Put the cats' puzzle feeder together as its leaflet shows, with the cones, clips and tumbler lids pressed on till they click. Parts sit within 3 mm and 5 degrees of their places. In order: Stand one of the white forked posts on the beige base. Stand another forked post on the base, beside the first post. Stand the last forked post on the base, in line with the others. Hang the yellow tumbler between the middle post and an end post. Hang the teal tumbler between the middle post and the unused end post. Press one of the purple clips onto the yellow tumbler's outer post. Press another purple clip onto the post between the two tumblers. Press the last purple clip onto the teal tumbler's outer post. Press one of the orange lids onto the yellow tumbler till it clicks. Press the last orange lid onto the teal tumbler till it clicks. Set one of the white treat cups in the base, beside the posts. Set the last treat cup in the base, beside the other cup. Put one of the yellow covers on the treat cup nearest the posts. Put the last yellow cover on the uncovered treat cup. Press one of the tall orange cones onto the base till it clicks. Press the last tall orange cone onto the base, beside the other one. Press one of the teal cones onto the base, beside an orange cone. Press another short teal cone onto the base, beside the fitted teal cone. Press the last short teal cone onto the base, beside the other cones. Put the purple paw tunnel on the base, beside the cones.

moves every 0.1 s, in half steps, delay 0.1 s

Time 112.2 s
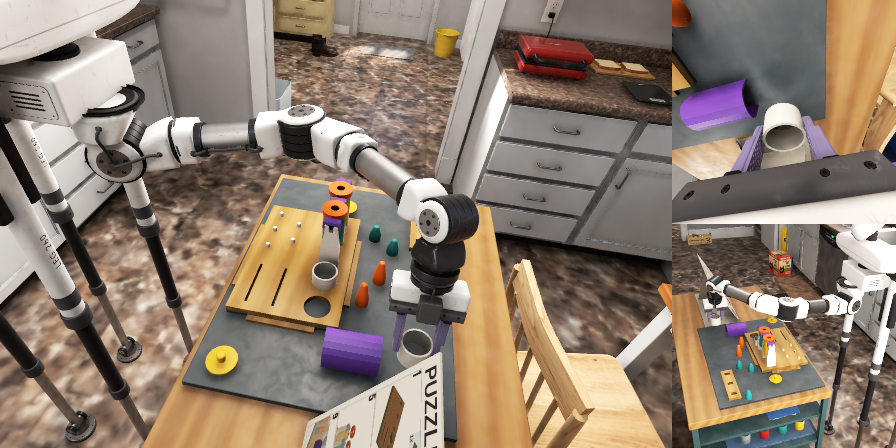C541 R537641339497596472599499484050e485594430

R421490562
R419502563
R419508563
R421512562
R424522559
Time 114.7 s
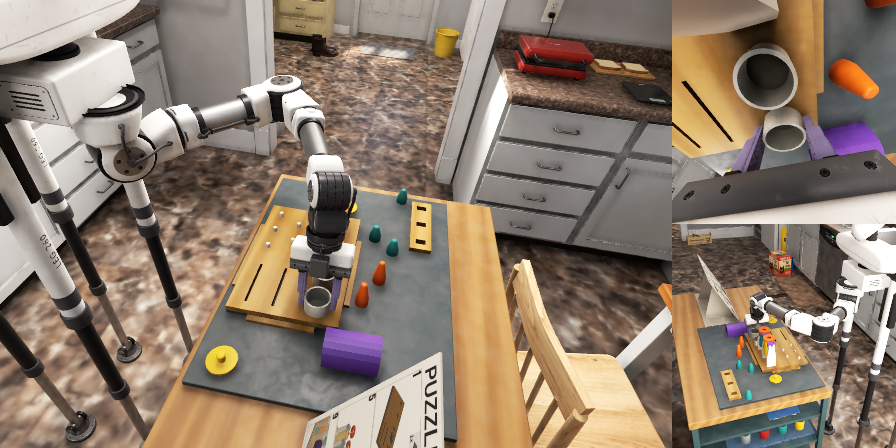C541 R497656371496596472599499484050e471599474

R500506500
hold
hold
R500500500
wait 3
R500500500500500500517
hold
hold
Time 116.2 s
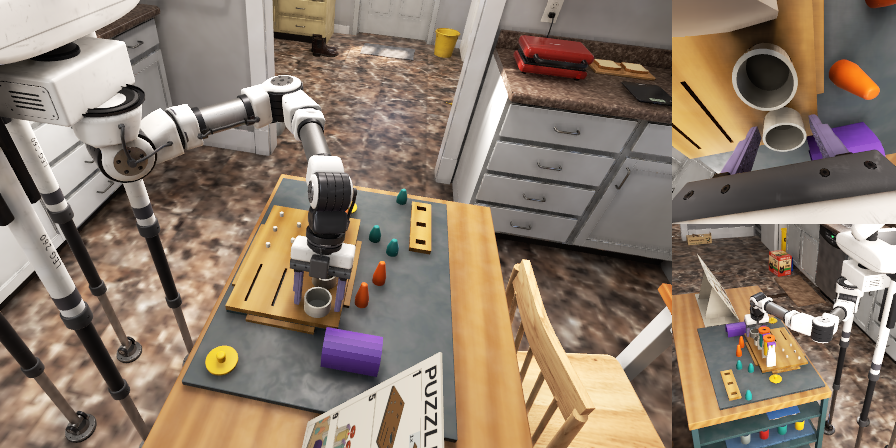C541 R497656371496596472599499484067e471600474

R494436497501500499500
R478428485507500499500
R458440471514500497500
R442466456521500496500
R428492448524500496500
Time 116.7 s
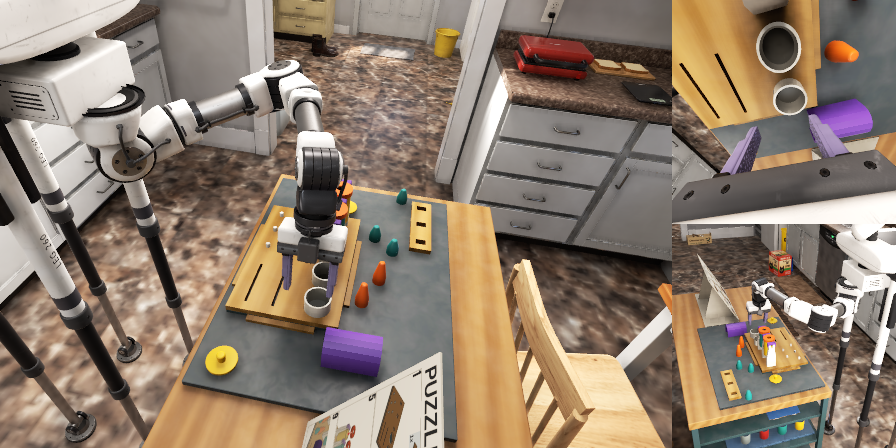C541 R491641367498598479599499484067e472589470

R423508446527500496500
R422514447530500496500e531468393
R422516447528500495500e534494385
R423518446527500496500e527498380
R428522448524500496500e514492379
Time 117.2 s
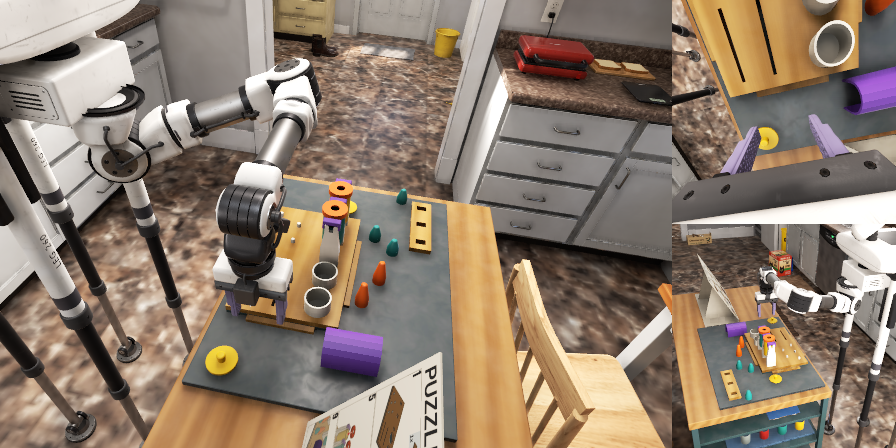C541 R470644353502600504599499484067e480579443

R434530455521500496500
R451540466517500498500
R471540481510500499500
R487524493
R497506497
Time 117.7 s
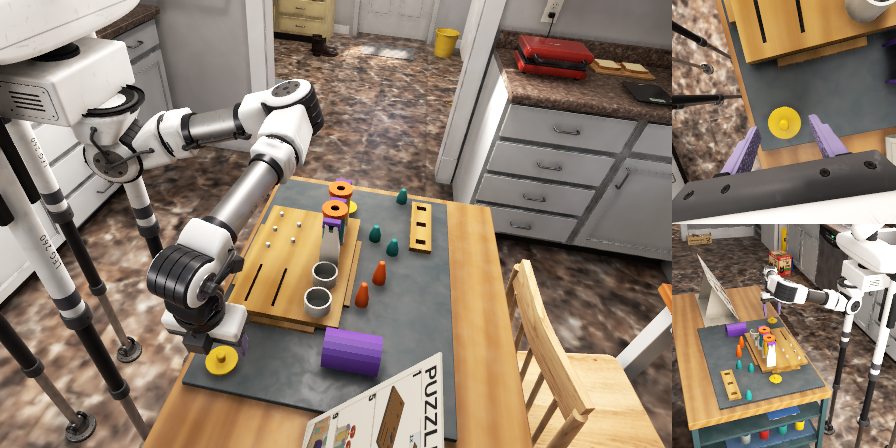C541 R457653343504598520599499484067e482580418

R500500500500500500500
hold
R500506500500500500465
R501520499
R500530500
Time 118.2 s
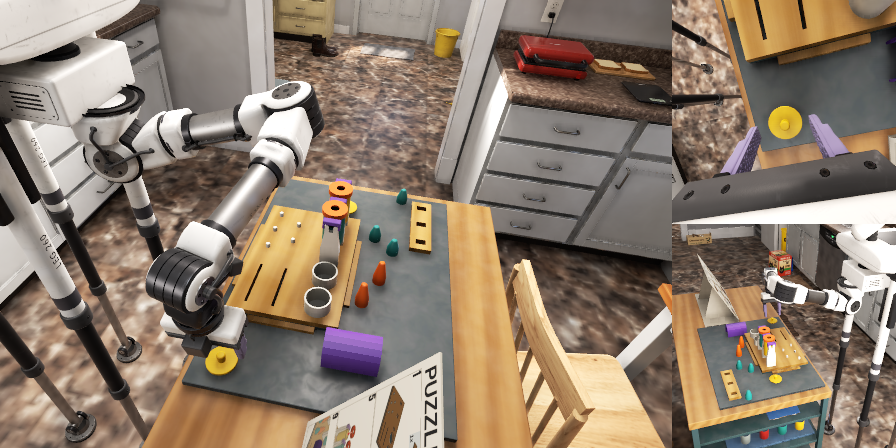C541 R457654343504598519599499484067e482580417

R500530500
R500522500
R500512500
hold
hold
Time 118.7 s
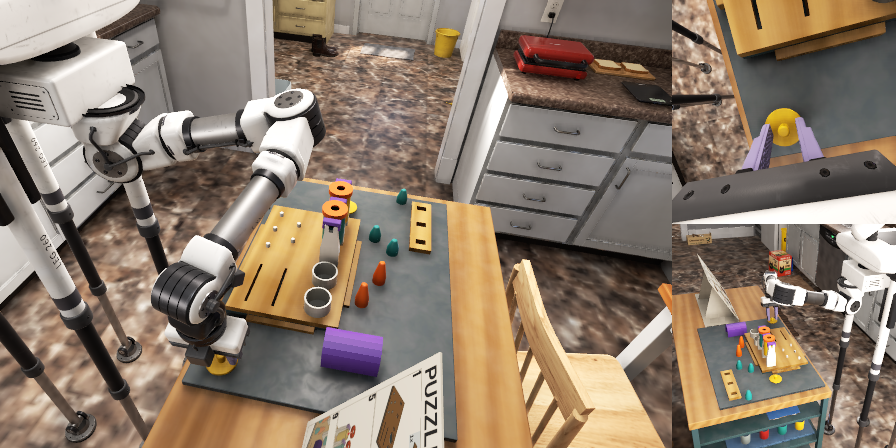C541 R457660343504598519599499484032e483583416

hold
hold
R500500500500500500468
hold
hold
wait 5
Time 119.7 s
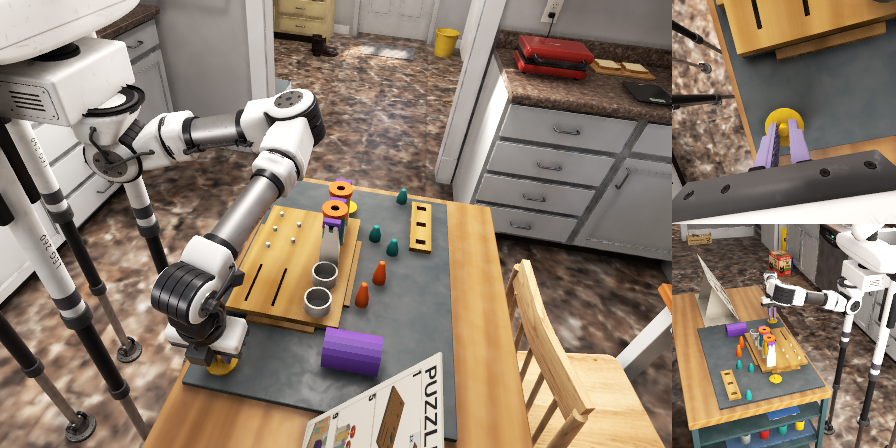C541 R457660343504598519599499484014e483583416

R503490503
R507470507
R518454519
R537452539
R553456558
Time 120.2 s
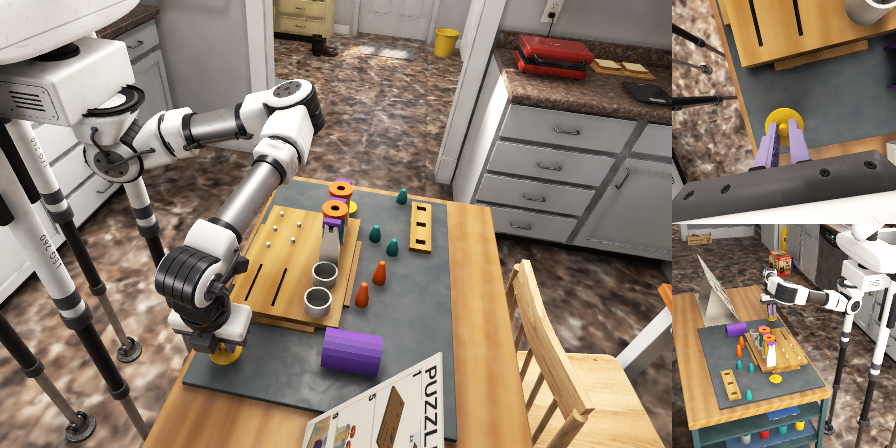C541 R459654345504598519599499484014e482580419

R562466568
R568476574
R571480576
R571482576
R572484575
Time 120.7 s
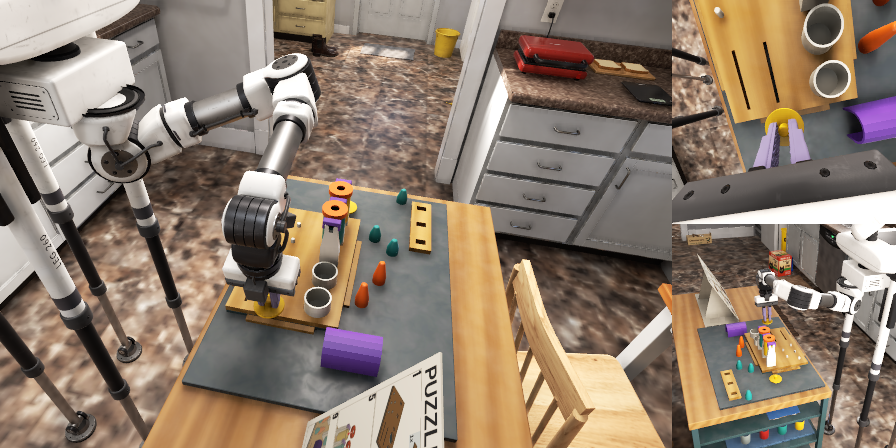C541 R477645365504598519599499484014e479577442

R571486574
R568488574
R562492568
R553500558
R542510543
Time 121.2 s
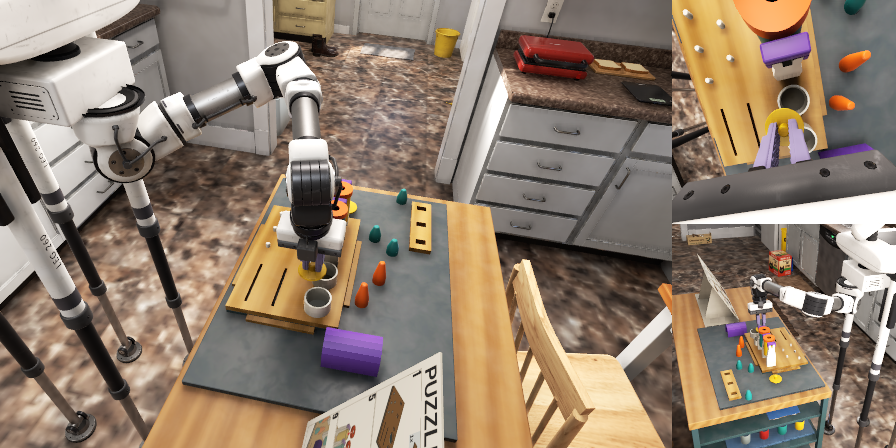C541 R495642384504598519599499484014e473577460

R526522527
R514526514
R504516504
R500504500
hold
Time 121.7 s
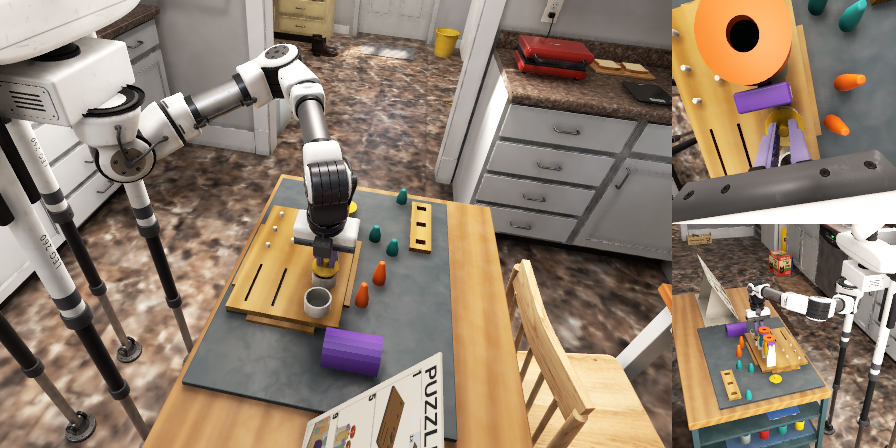C541 R500646389504598520599499484014e472580464

hold
hold
R500504500
R500506500
R500510500
R500510500
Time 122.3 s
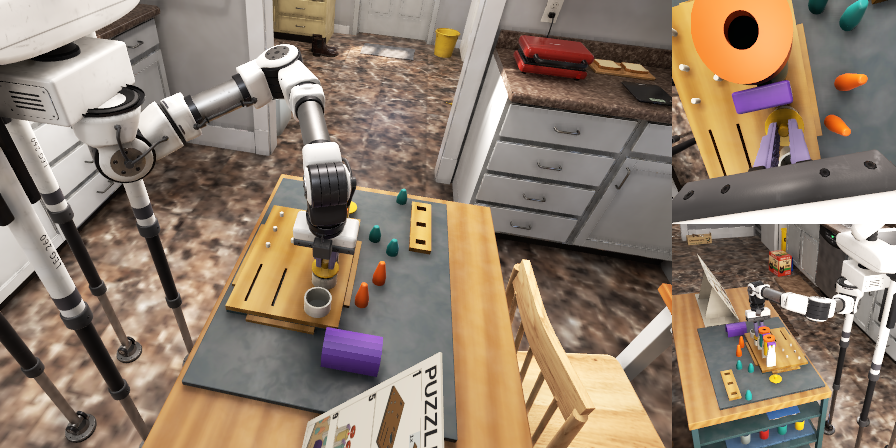C541 R500647389504598520599499484014e472580464

R500510500
R499508499
hold
R500502500
hold
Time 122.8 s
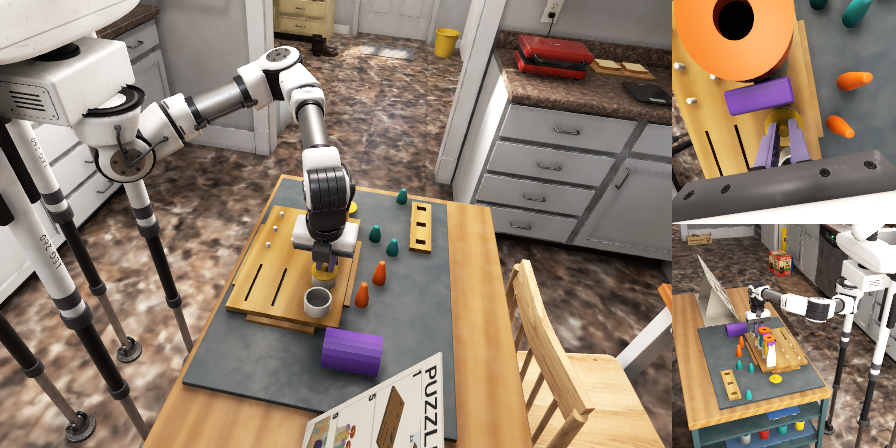C541 R500649389504598520599499484014e472581464

hold
R500502500500500500518
hold
hold
hold
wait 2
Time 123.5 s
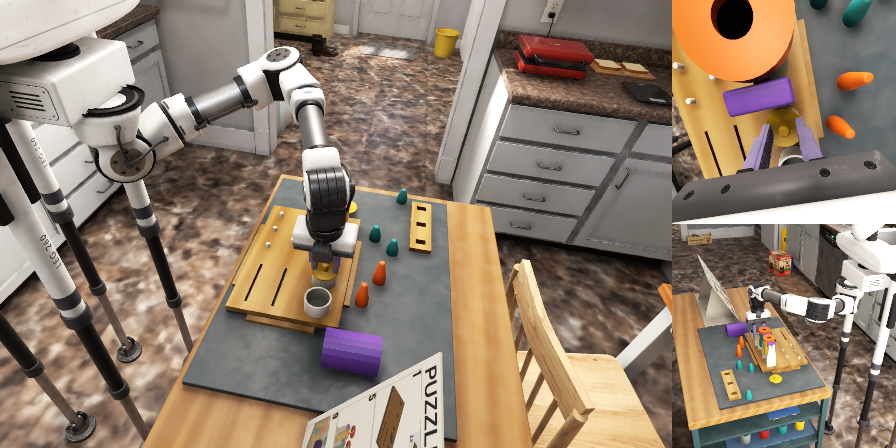C541 R500649389504598520599499484032e472581464

R500486500
R500456500
R501426501
R501406504
R503402514496500501500
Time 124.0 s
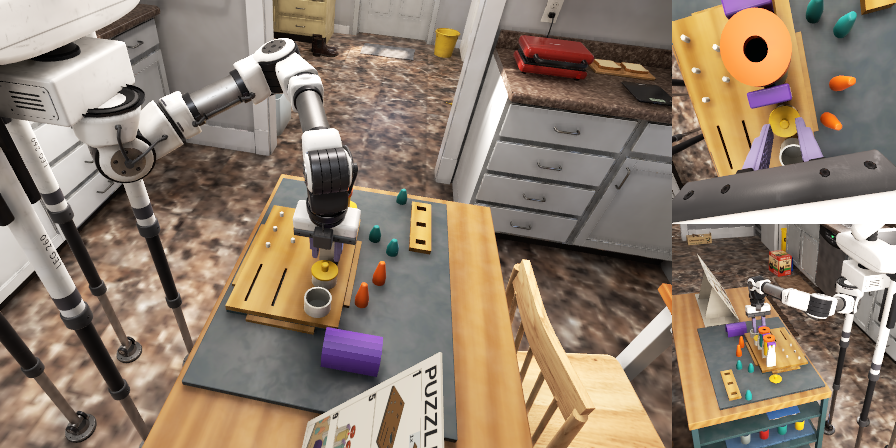C541 R500638389505598519599499484032e471577464

R509412538493500501500
R513430565490500501500
R515454585489500503500
R516474595487500504500
R521488599487500504500
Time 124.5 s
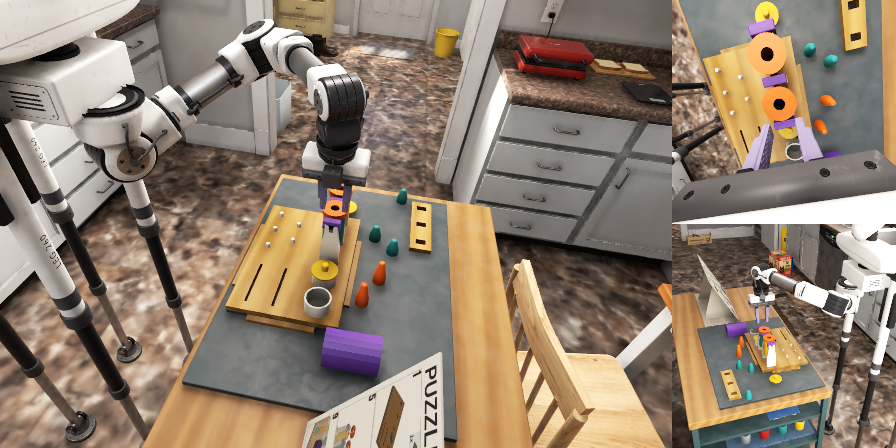C541 R502620402504599512599498484032e461572476

R519494601486500503500
R519496601486500503500
R519498601486500503500
R519504601487500504500e451528547
R519514598486500503500e448512539
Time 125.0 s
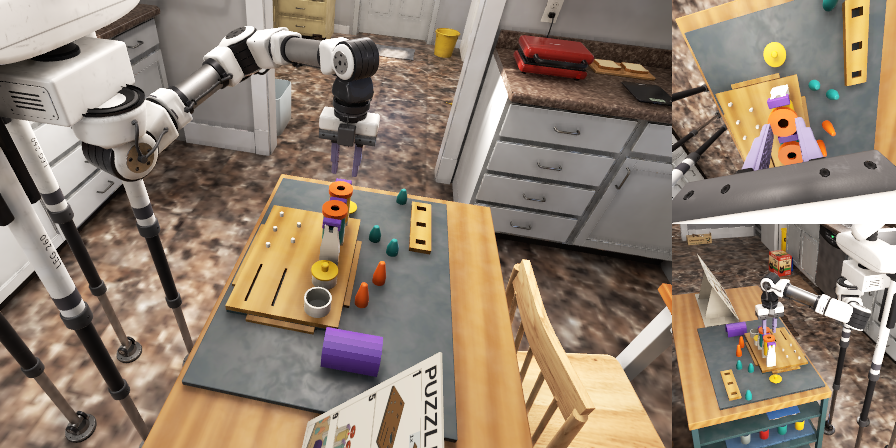C541 R508618432501600498599499484032e447581493

R516532589486500503500e453520534
R514554578487500501500
R513576560489500503500
R509592541489500503500
R505600523489500503500
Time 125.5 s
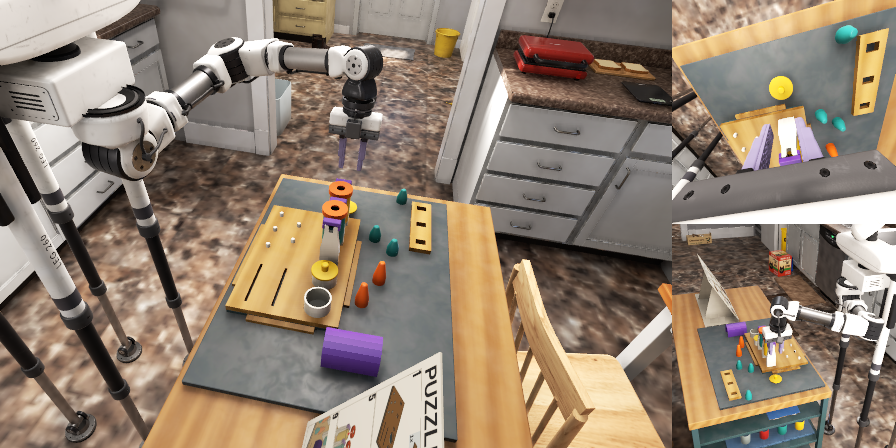C541 R513631452498599485599500484032e436590503

R501596513492500500500
R501584504494500500500
R500562500
R500532500
hold
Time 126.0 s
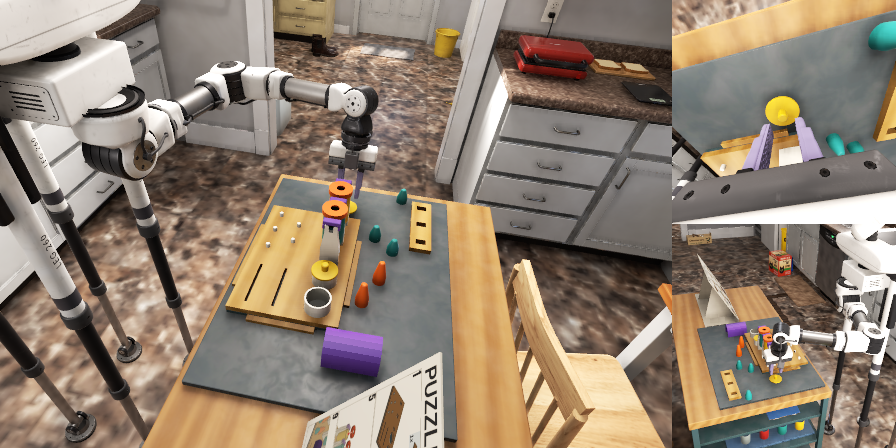C541 R513652455497598479599499484032e433605506

hold
R499514501
R500530503
R500532500
R501526499
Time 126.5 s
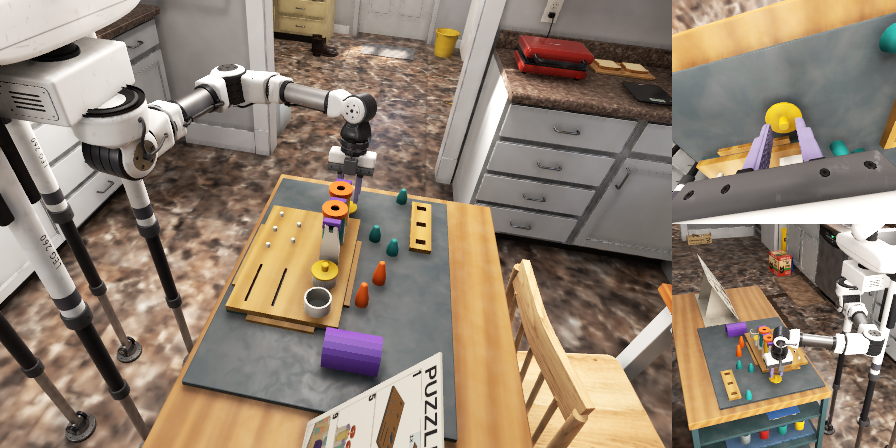C541 R513657455497598479599499484032e433607506

R500516500
hold
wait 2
R500500500500500500468
hold
hold
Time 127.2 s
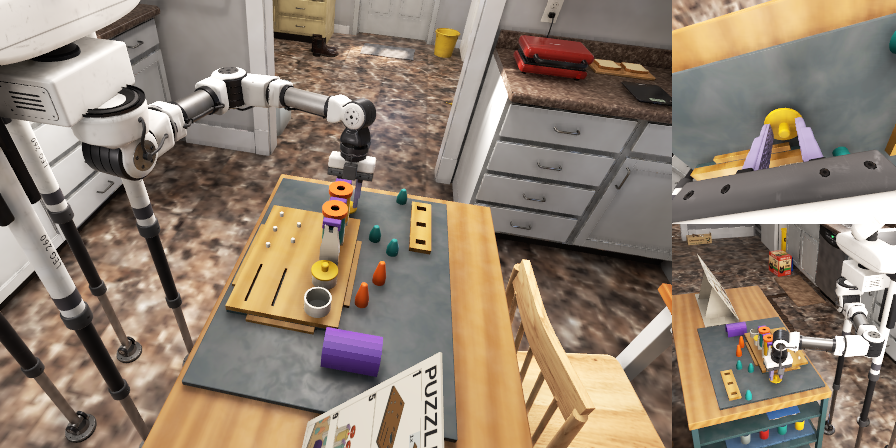C541 R513660455497598479599499484032e433609506

hold
hold
hold
R500486500
R500462500
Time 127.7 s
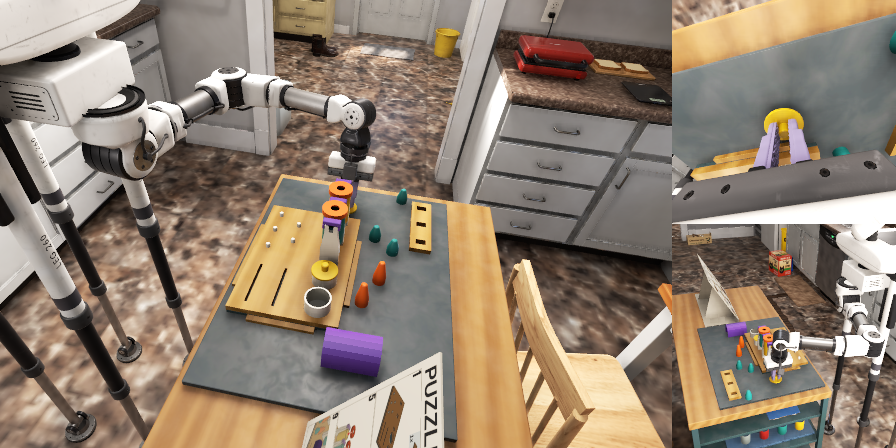C541 R513660455497598479599499484014e433609506

R500434500
R500416500
R500404500
R500398497
R497398486
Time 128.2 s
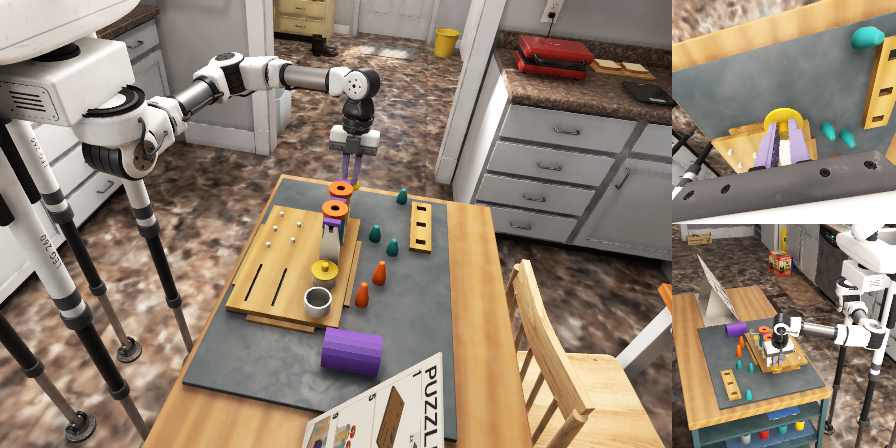C541 R513639455497598479599499484014e434600505

R495404469
R490418446
R486438425
R484460408
R482480401
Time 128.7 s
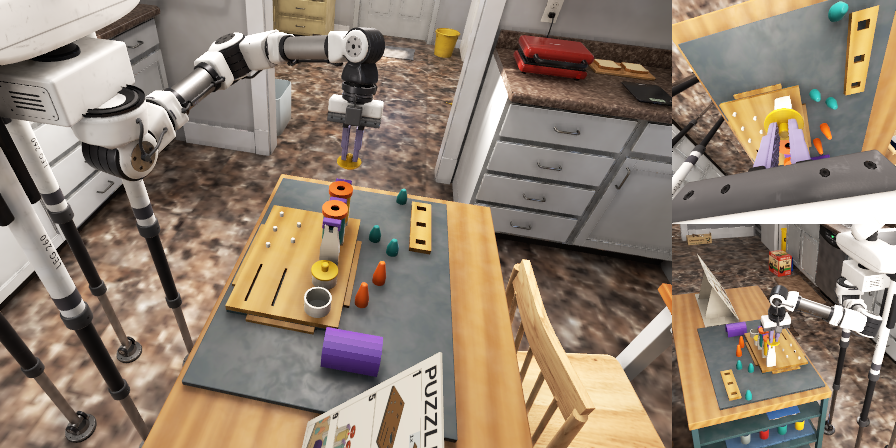C541 R510618441497598480599499484014e438587501

R482494398
R481498396
R481500396
R481500396
R481500396
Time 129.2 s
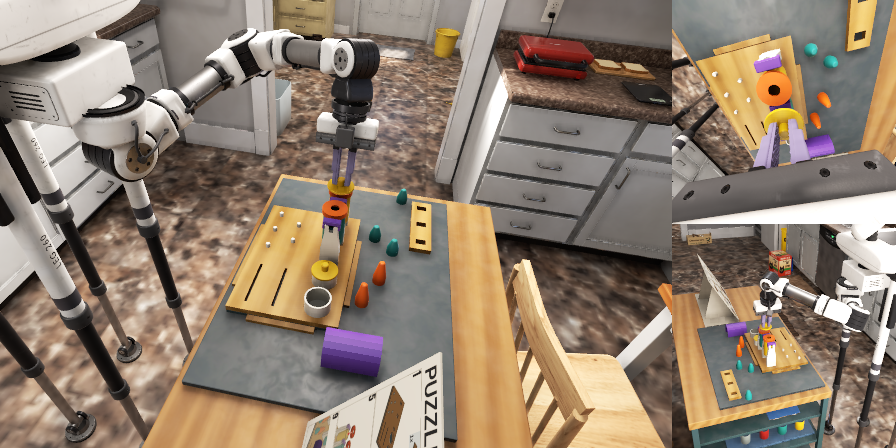C541 R505616414497598480599500483014e448582493

R481500396
R481506396
R482512398e545480443
R484528405
R485550415
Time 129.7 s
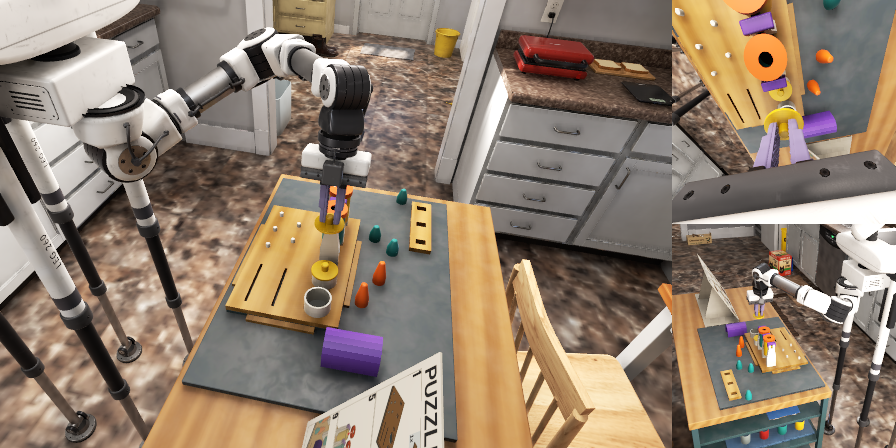C541 R500618386497598479599500483014e460577479

R487572432
R491584453
R494582473
R496572487
R499558496
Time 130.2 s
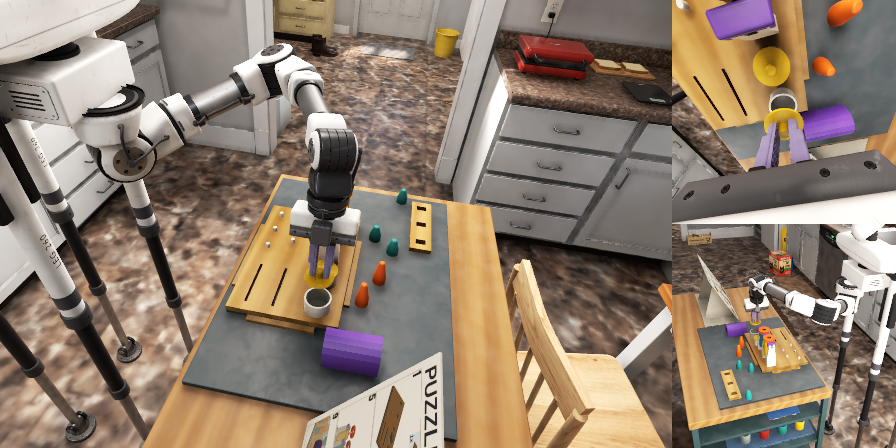C541 R497638372497598479599500483014e469582470

R499546499
R500532500
hold
hold
hold
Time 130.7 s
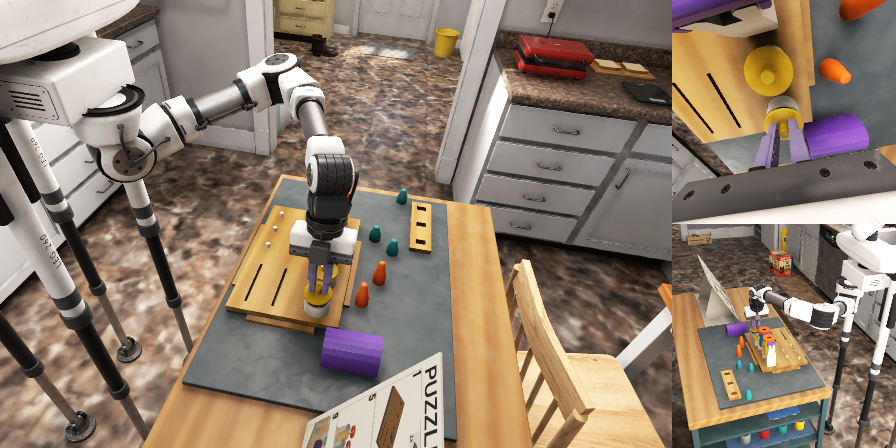C541 R497646372497598479599499483014e471586470

R500502500
R501506499
R501510499
R500510500
R500510500
R500510500
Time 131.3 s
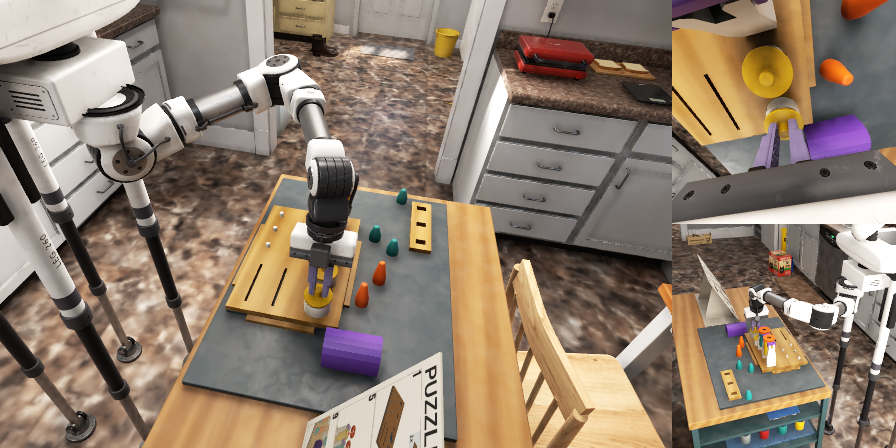C541 R497648372497598479599500483014e471587470

R500508500
hold
hold
R500502500501500501528
hold
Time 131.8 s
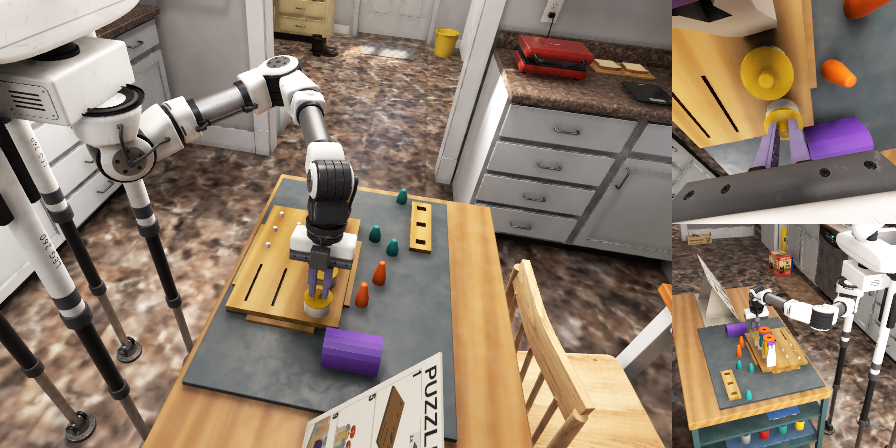C541 R497649372497598479599499483014e471588470

hold
hold
hold
hold
R503484503501504499500
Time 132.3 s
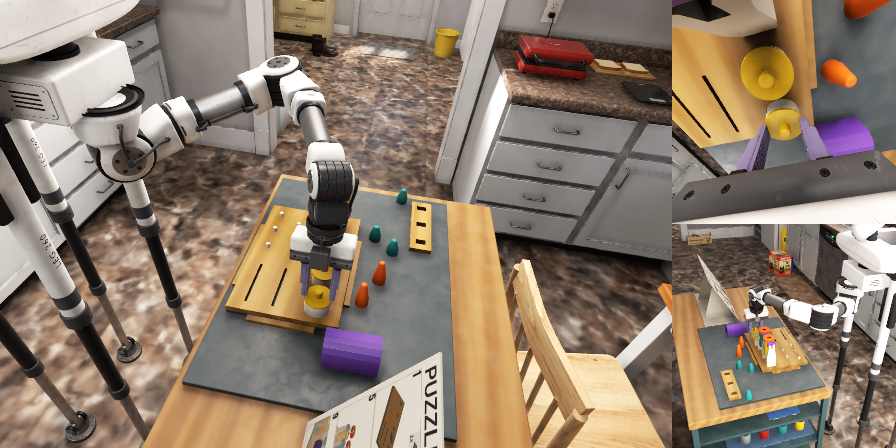C541 R497649372497598479599500483042e471588470

R511454509503510497500
R531438520506518494500
R557446539510526493500
R577466554513534493500
R586488561514538495500
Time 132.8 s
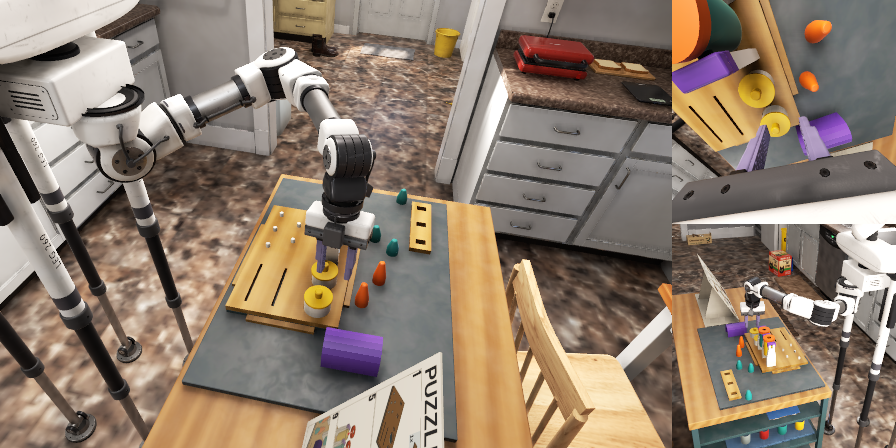C541 R504639376498599484596497471042e470583470

R586506561514538495500
R584516558514536495500
R570526550511530495500
R553540538510522496500
R533540523506514497500
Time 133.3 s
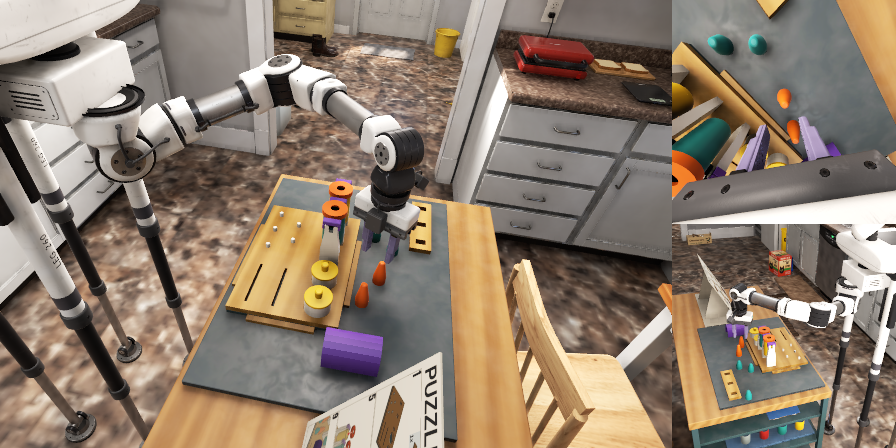C541 R527641393500600497580498440042e472586467

R514522509
R501504501501500499500
hold
hold
R500516500
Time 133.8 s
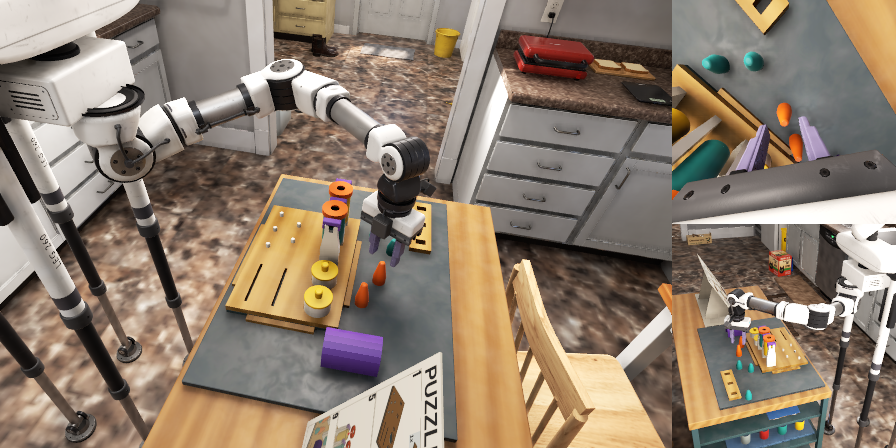C541 R530645395500600499577499437042e473588466

R500532500
R500542500
R500544500
R500542500
R500542500
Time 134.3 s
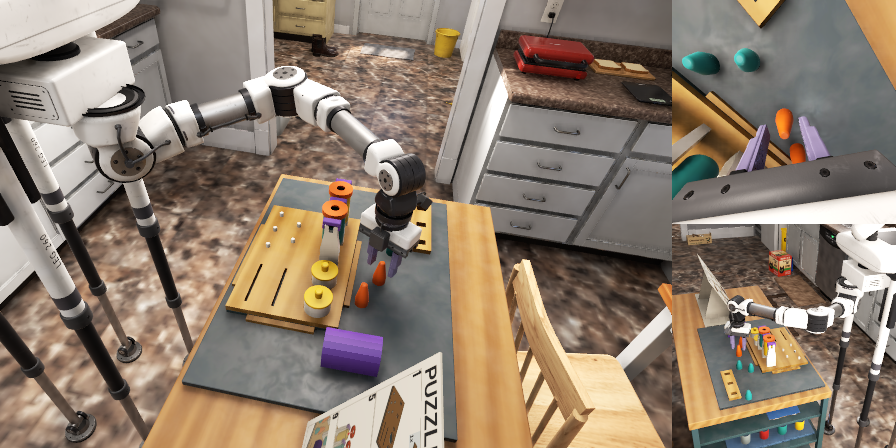C541 R530654395500600499578499437042e474592467

R500538500
R500532500
R500520500
hold
hold
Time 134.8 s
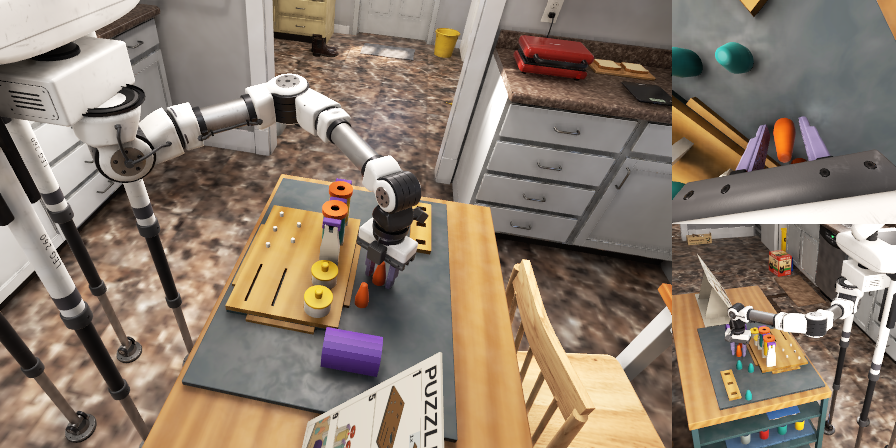C541 R530662395500600499578499437042e475596467

hold
R500500500500500500460
R500500500500500500460
R500500500500500500460
hold
R500500500500500500465
hold
R500486500
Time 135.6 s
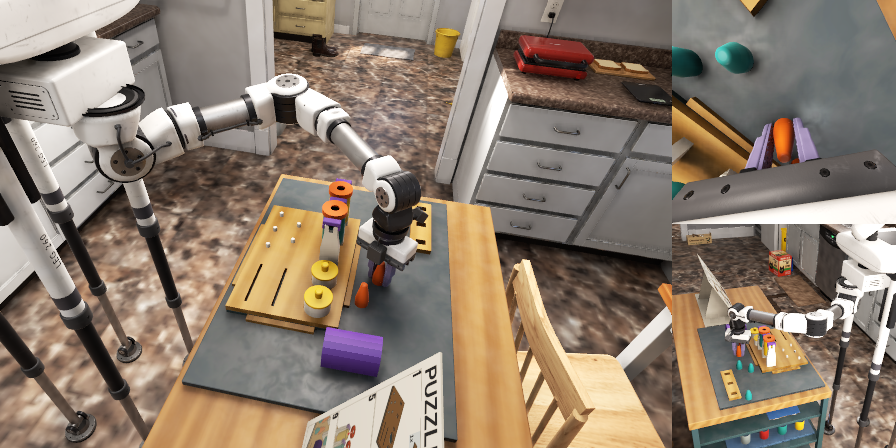C541 R530662395501600499578499437026e475596467

R500462500500502500500
R499436501500506500500
R497418503500510500500
R493406507500514500500
R488402511501518501500
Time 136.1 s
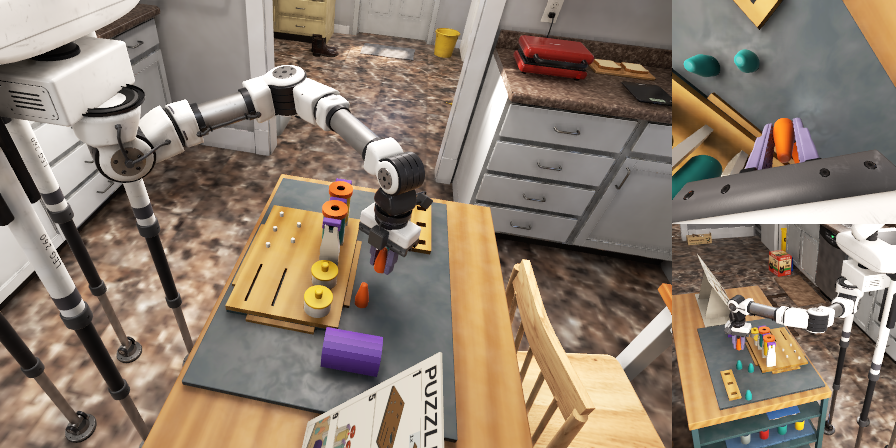C541 R530652395501600499576499435026e474590467

R480402517501520501500
R471404522500522500500
R457416533500524500500
R444432545501524501500
R432454554501524501500
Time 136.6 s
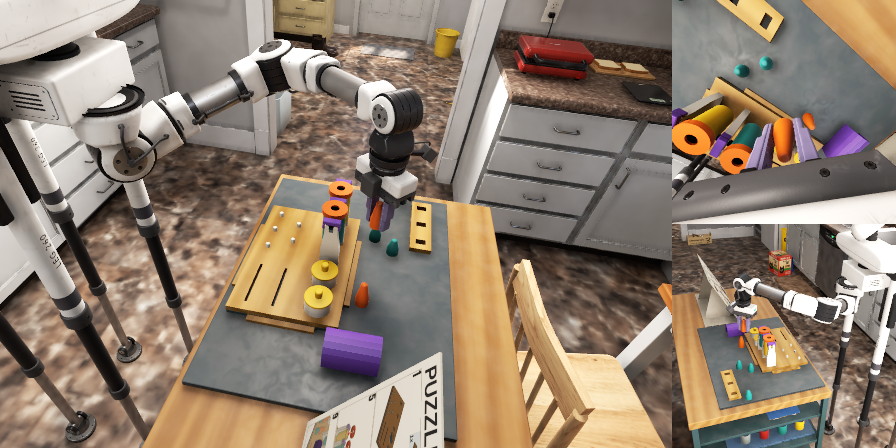C541 R524626399501600499563499422026e467579472

R424474559500526500500
R418490562499526501500
R417500563500526503500
R418514562500526503500
R422532558501524501500
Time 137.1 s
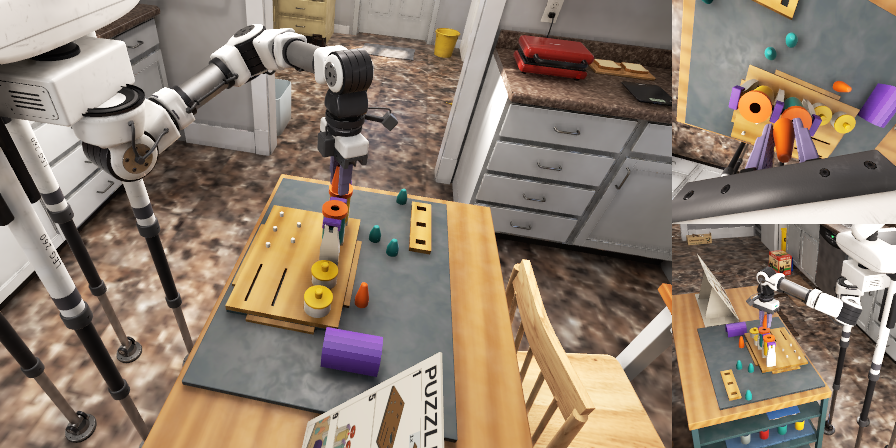C541 R503618416501600500540499408026e451578489

R432554551501524501500
R445576541500522503500
R461590529500520503500e462556536
R476592518500518500500e473548523
R484586510500516500500e481544518
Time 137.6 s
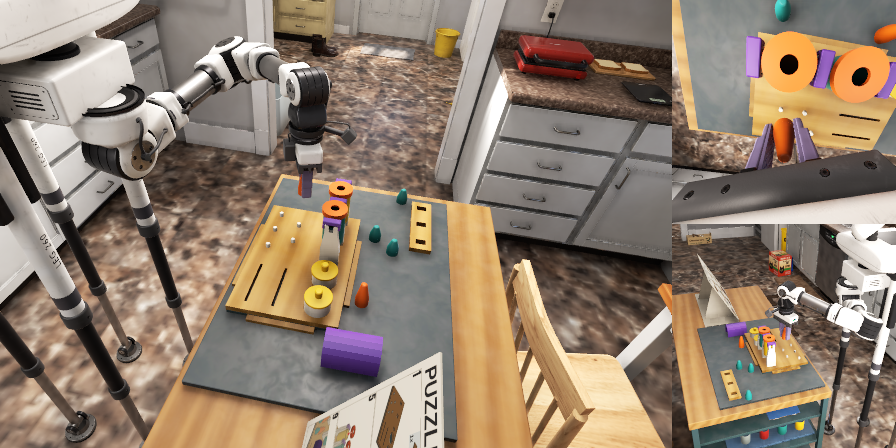C541 R486633428500600500520500402026e437591503

R491574505500512500500e493544510
R496558501500508500500e498532504
R499546499
R500532500
R500514500
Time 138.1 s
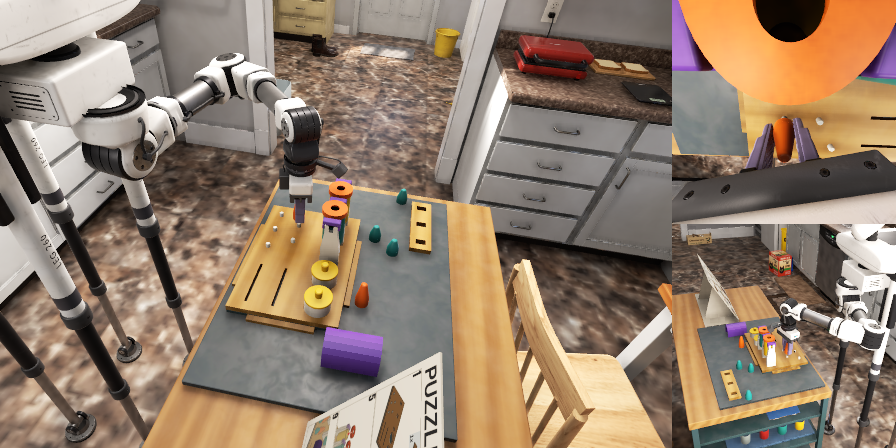C541 R484652430500600500510500401026e434600505

hold
hold
R500502500
R500506500
R500508500
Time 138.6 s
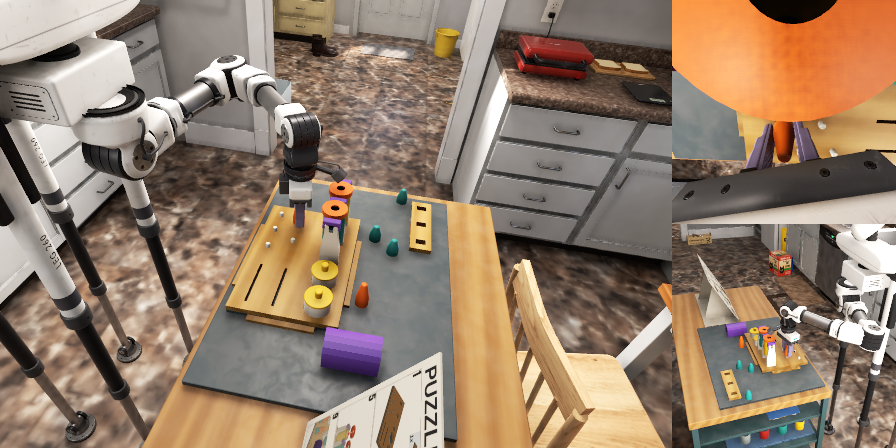C541 R484654430500600500510500401026e434601505

R500510500
R500510500
R500512500
R500512500
R500510500
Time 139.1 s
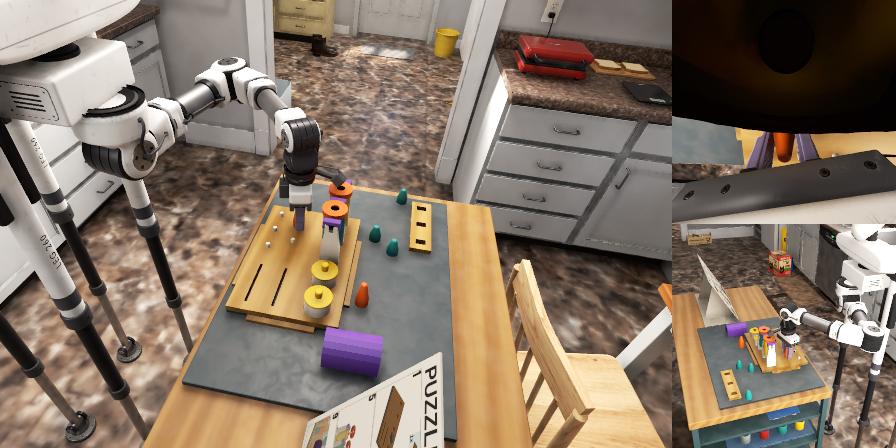C541 R484657430500600500510500401026e434603505

R500512500
R500516500
R500518500
hold
R500512500
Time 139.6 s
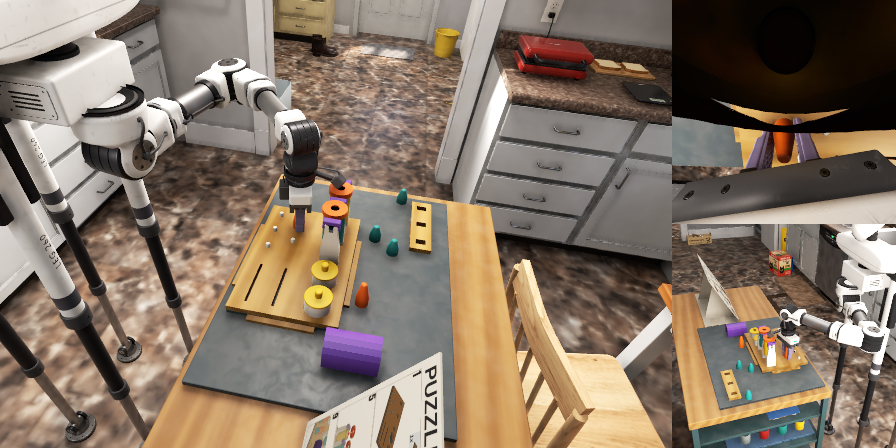C541 R484658430501600500510500401027e434603505

R500506500
R500502500
hold
hold
R500502500500500500516
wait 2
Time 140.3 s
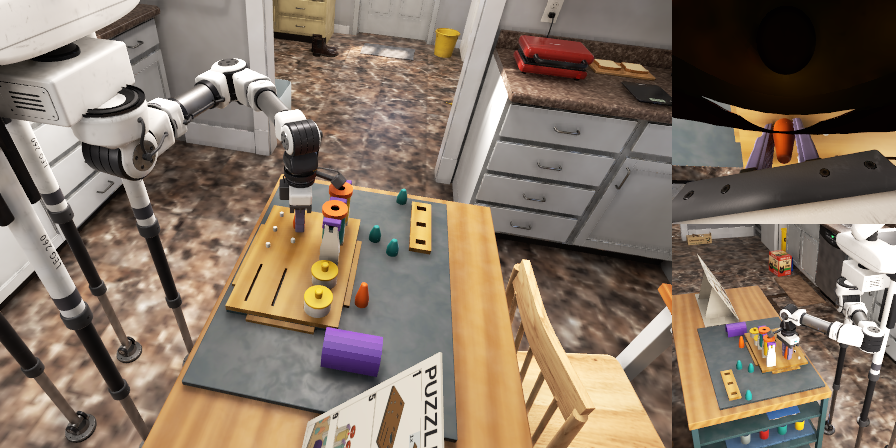C541 R484658430500600500510500401026e434603506

R500500500
R500482500
R500450500
R500420500
R500402500
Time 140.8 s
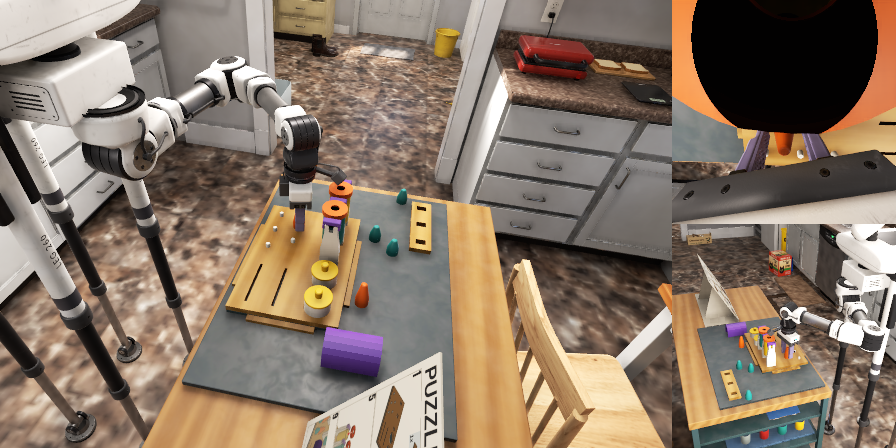C541 R484655430500600500510500401042e434601505

R504396493500502500500
R515398481500506500500e515420475
R529410461500508500500e531410460
R544428439500508500500
R553450425500510500500
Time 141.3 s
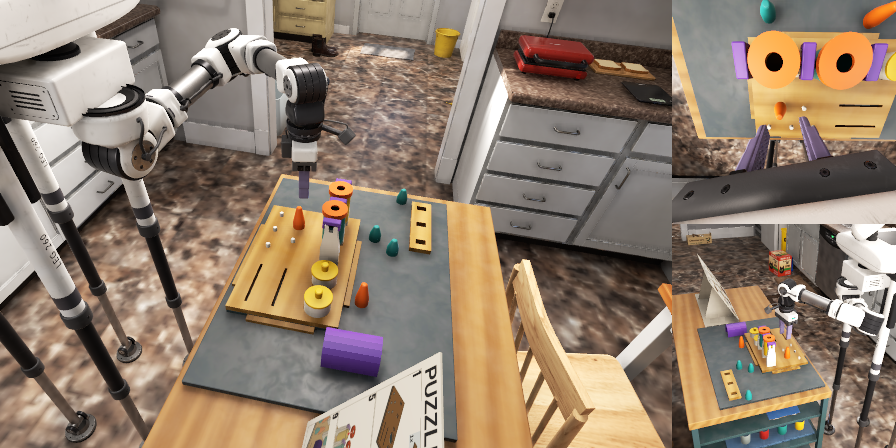C541 R487627426501600500507500400042e437583500

R561468416500510500500
R563480412500510500500
R563488409500512500500
R564494411500512500500
R564504411499510499500
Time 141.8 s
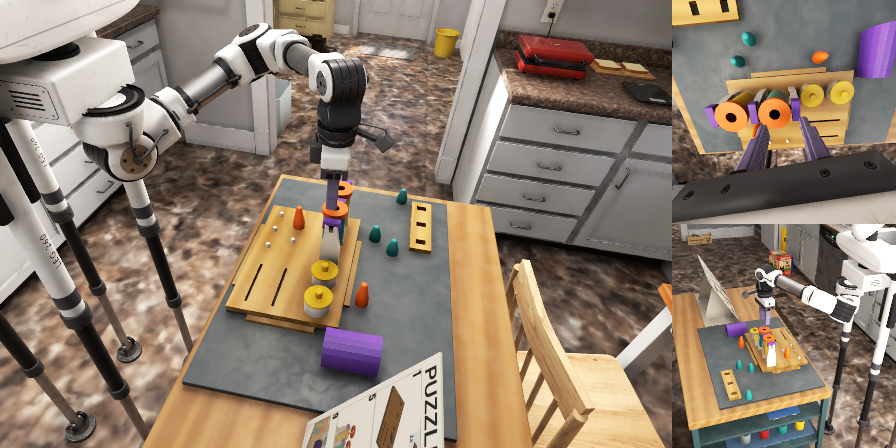C541 R503618403500600500497500400042e459576481

R561522416499510499500
R553548425499510499500
R542572440499510499500
R529592461499510499500
R516598479500508500500
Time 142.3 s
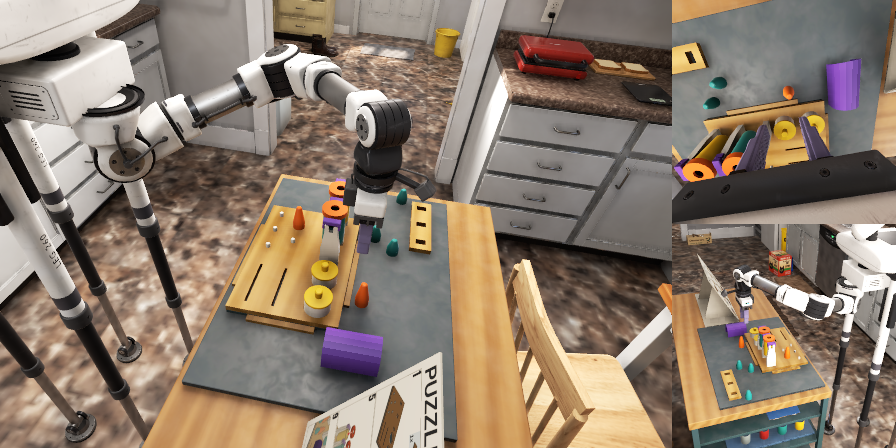C541 R516624383500600500489500401042e474580461

R506590492
R502566496500502497500
R500532500
hold
hold
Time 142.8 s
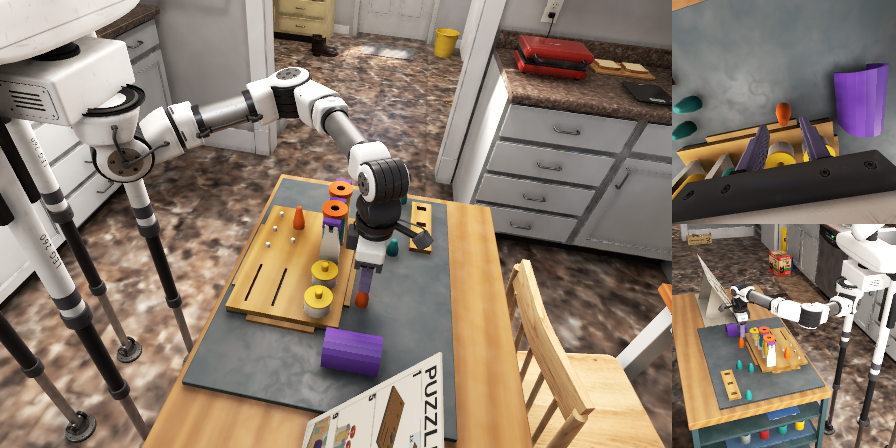C541 R520645379501600500484500401042e477590459

hold
R500516500
R501530501
R501540501
R500544500
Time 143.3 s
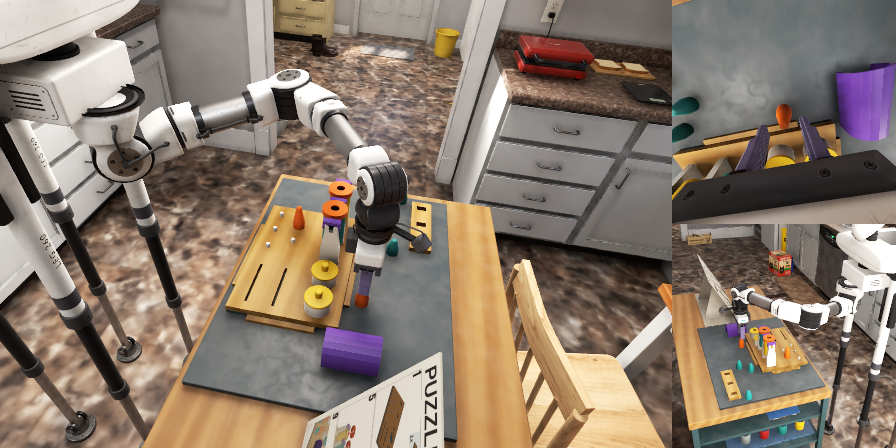C541 R520648379501600500484500401042e477591460

R499544499
R500542500
R500540500
R500534500
R500518500
